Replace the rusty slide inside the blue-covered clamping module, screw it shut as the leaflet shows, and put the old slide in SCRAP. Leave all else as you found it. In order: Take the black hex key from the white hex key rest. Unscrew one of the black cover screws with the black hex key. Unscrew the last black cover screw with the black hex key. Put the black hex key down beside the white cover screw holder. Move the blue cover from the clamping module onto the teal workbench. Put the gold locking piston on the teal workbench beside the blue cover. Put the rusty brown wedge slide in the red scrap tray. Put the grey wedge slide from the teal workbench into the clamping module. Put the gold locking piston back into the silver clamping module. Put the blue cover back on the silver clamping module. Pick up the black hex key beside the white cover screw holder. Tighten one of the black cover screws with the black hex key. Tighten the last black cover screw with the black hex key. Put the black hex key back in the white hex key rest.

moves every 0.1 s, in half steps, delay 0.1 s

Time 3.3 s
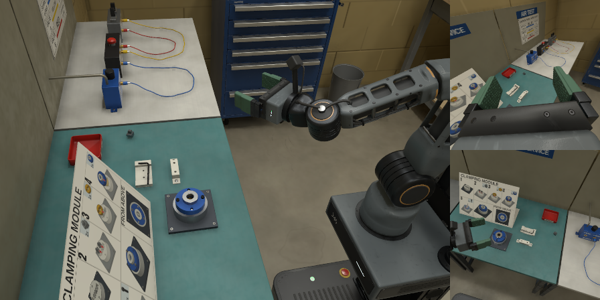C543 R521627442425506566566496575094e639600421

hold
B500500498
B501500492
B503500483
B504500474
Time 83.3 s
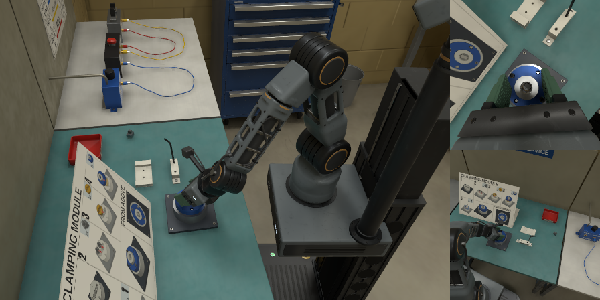C543 R482706426445575536555500584057e555603434

hold
R500500500500500500475
hold
hold
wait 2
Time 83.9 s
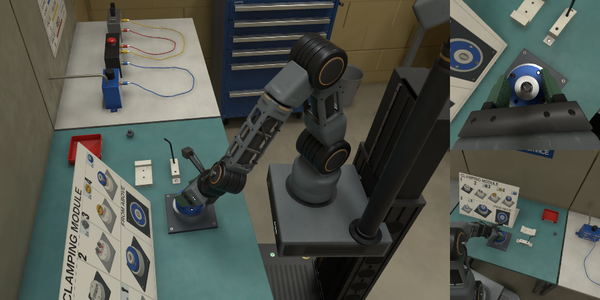C543 R481706425445575536555500584056e555603433

hold
hold
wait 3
R500494500
R500488500
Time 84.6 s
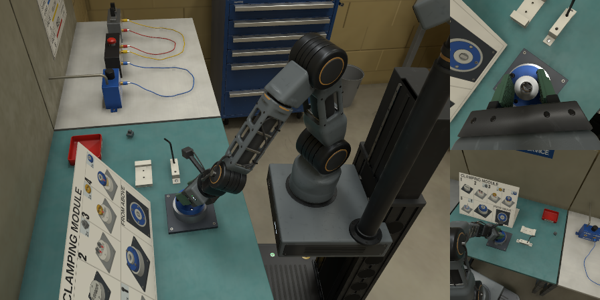C543 R481706426445575537555500584044e555603433

R500480500
R500476500
R500482500
hold
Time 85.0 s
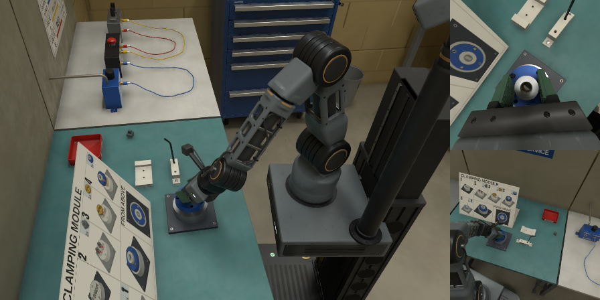C543 R481703425445575536555500584044e558602435

hold
hold
R505492456
R508490410
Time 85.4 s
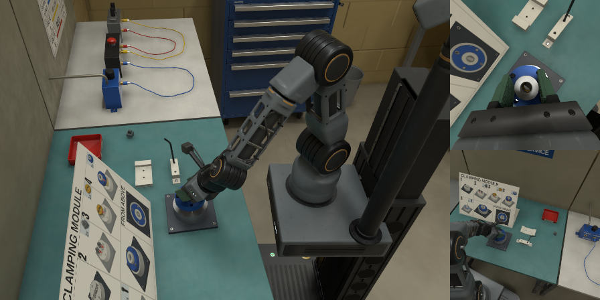C543 R482702425445575537555500583044e558602435

R510496386
R508508388
R507522394
R509534400
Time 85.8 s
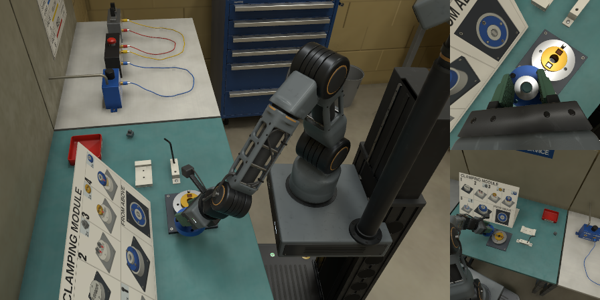C543 R483702402445575537555500583044e555605426

R507546426
R505552456
R503544482
R500530494
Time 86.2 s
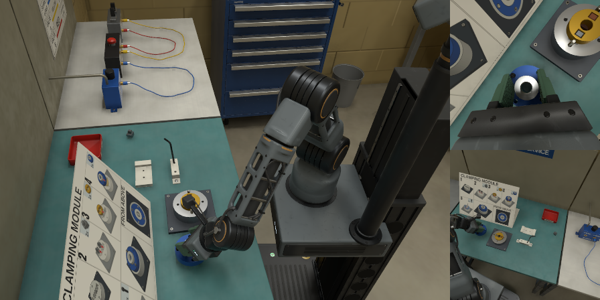C543 R485712388445575537555500583044e549611414

R500520500
R500514502
hold
hold
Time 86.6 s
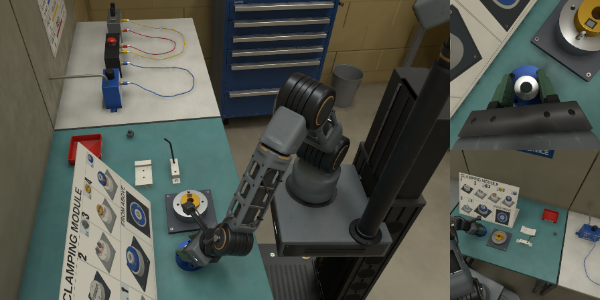C543 R485716388445575536555500584044e547614411

R500502500500500500514
R500502500500500500510
hold
hold
hold
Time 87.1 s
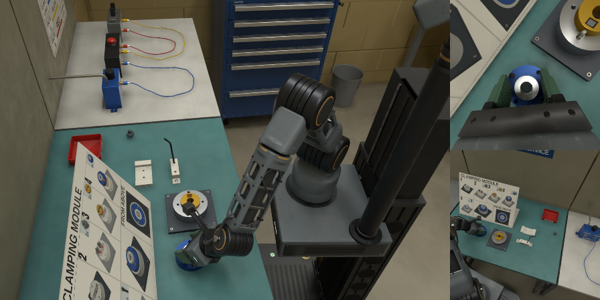C543 R485716388445575536555500584054e547614411

hold
R500482500
R499464508500500500526
R497452546500498500500
R492450588500496500500
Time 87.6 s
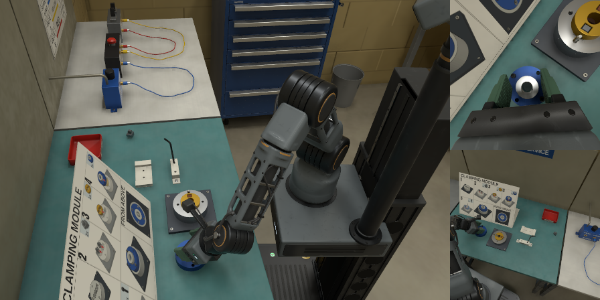C543 R485713388445575536555500584054e549612413

R490460616500496500500
R490478620500496500500
R493492606
R494498586500498500500
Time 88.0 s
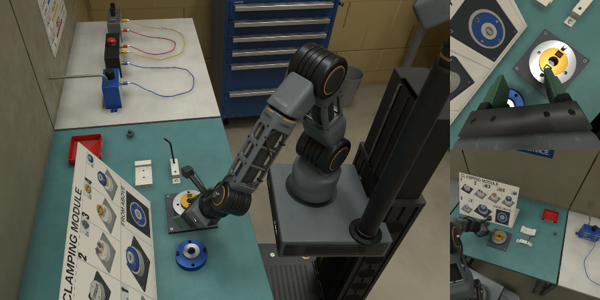C543 R483705410443575534552500585070e555604428

R496502560500498500500
R497504538502498500500
R499502520
R499502508
